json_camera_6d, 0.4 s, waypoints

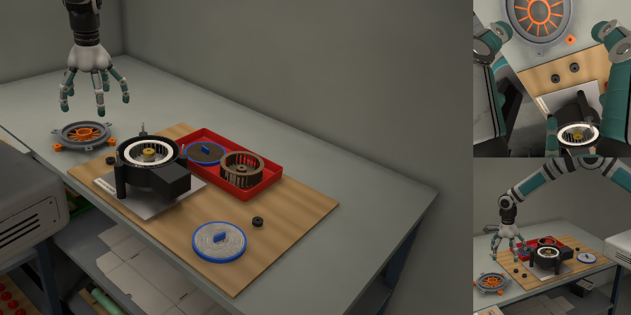R -377 -156 1106, -7 84 53, 90 28 -33, 143, tips 0 -80 147, 76 -25 147, 47 65 147, -47 64 147, -76 -25 147. Base. Camera 652, 7 -84 -53
{"arm": {"position": [-0.377, -0.156, 1.106], "rotation": [0.430, -0.453, 0.781, 0.900, 0.285, -0.330], "gripper": 0.143, "thumb": [0.000, -0.080, 0.147], "index": [0.076, -0.025, 0.147], "middle": [0.047, 0.065, 0.147], "ring": [-0.047, 0.064, 0.147], "little": [-0.076, -0.025, 0.147]}, "base": [0.000, 0.000, 0.000]}

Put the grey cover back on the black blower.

{"arm": {"position": [-0.433, -0.125, 1.183], "rotation": [-0.049, -0.538, 0.842, 0.996, 0.034, 0.080], "gripper": 0.144, "thumb": [0.000, -0.079, 0.147], "index": [0.076, -0.025, 0.147], "middle": [0.047, 0.065, 0.147], "ring": [-0.047, 0.064, 0.147], "little": [-0.076, -0.025, 0.147]}, "base": [0.000, 0.000, 0.000]}
